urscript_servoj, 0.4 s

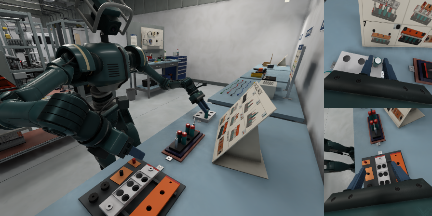R joints 47 66 -34 79 -70 92 -74, 476 -381 159, 10 64 -76, 99 -16 0, 72. L joints 31 41 -35 107 29 -66 -149, 571 227 70, 70 -12 -70, -17 -99 0, 29. Torso joints 425. Base. Camera 714 -645 428, -42 82 -38, 89 46 1
servoj([0.8139, 1.1545, -0.5860, 1.3770, -1.2187, 1.6005, -1.2854]) # right
rq_move(88) # right
servoj([0.5393, 0.7135, -0.6189, 1.8609, 0.5054, -1.1547, -2.5963]) # left
rq_move(188) # left
set_torso([0.425])
set_base([0.000, 0.000, 0.0000])

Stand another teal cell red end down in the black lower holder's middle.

servoj([0.5256, 0.7080, -0.6278, 1.8419, 0.4896, -1.1258, -2.5951]) # left
set_base([0.000, 0.000, -0.0001])
